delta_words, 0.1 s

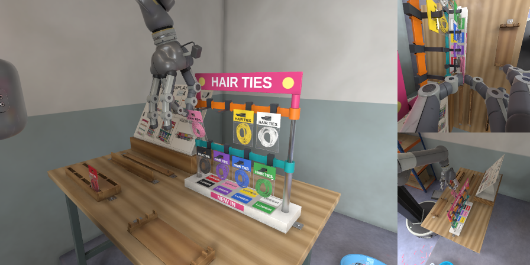R -36 92 615, 25 96 10, -67 25 -70, 0, tips 0 -12 175, 30 95 176, 0 8 177, -30 95 176. Base. Camera 375, 0 25 97, 100 1 0

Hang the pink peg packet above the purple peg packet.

R right 35 up 5 near 7 tipright 1t500510496i500500500m500485493r500500500 B500500500
